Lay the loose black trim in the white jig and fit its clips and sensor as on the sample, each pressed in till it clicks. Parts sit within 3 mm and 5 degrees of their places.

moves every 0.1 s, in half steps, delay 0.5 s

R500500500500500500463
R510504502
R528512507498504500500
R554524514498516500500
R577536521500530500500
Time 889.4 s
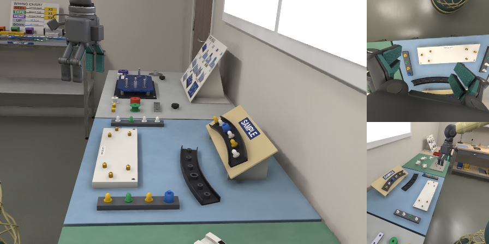C521 R440566485500600501522499598112e339468433

R591542523500540498500e580520557
R595544523500546498500e584526561
R595544521500548498500e584528567
R597544523500548498500e582534569
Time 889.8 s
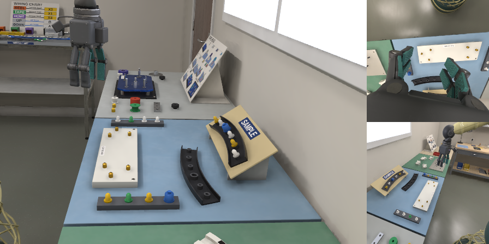C521 R446569486500600500527500596075e345469437

R597546525500548498500e582542567
R597546523500550498500e580548565
R597546521500550498500e578554565
R595548521498548498500e574562563
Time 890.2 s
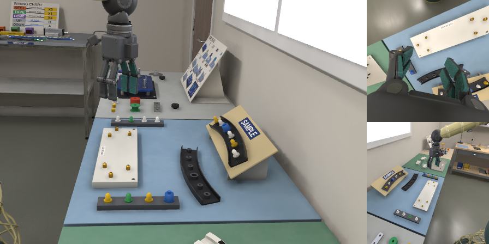C521 R466578491499600500557501582075e363474451

R591554523498548496500
R587562521500550496500
R577572519500540498500
R566582514500526498500
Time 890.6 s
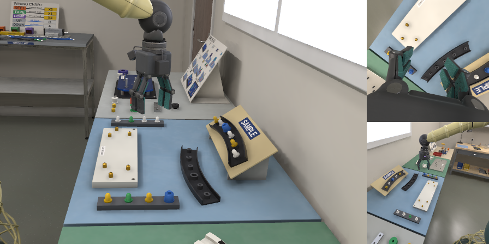C521 R485587496499600500581501559075e377482462

R544580509500514498500
R520564505
R506540500500502496500e510520494
R500520500
